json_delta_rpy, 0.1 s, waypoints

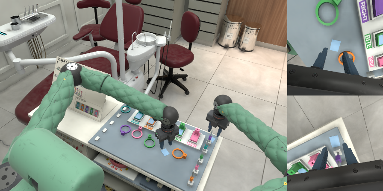R 871 -256 78, 0 0 -100, -23 -97 0, 41. L 663 -63 78, 0 0 -100, 84 -54 0, 41. Base. Camera -75 -323 1055, 68 36 -64, 48 -88 1

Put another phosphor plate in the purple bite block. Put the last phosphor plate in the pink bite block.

{"right": {"position": {"x": 1.1, "y": 1.5, "z": -40.9}, "rotation": {"roll": 0.1, "pitch": 0.0, "yaw": 0.0}}, "left": {"position": {"x": 0.1, "y": -0.4, "z": -41.4}, "rotation": {"roll": 0.2, "pitch": 0.1, "yaw": -0.5}}, "base": {"forward": 0.0, "left": 0.1, "turn_left": 0.0}}
